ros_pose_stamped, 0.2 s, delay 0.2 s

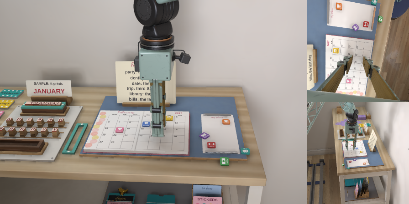R 731 486 68, -6 4 -100, -91 41 7, 44. Base. Camera -29 703 622, 83 -22 -52, -29 -96 -5
pose: {position: {x: 0.7308, y: 0.4859, z: 0.0679}, orientation: {x: 0.542, y: -0.839, z: -0.035, w: 0.013}}
gripper: {position: 0.0440}
base: {forward: 0.0000, left: 0.0000, turn_left: 0.000}

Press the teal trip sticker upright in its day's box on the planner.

pose: {position: {x: 0.6655, y: 0.3841, z: 0.0684}, orientation: {x: 0.536, y: -0.844, z: -0.016, w: 0.011}}
base: {forward: 0.0001, left: 0.0002, turn_left: 0.000}
